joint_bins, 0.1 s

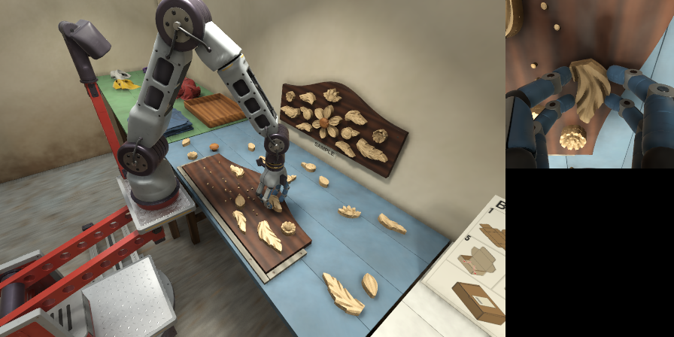R joints 41 23 125 0 32 -45, 633 -289 56, 1 0 -100, 100 5 1, 37, tips 19 -27 146, 18 27 146, -18 26 146, -18 -26 146. Torso joints 348. Base. Camera 203 -753 669, 47 64 -60, 81 -58 1

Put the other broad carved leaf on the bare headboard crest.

128 128 128 128 128 128 45 128 128 128 128 128 128 128 128 128 128 128 128 128 128 128 128
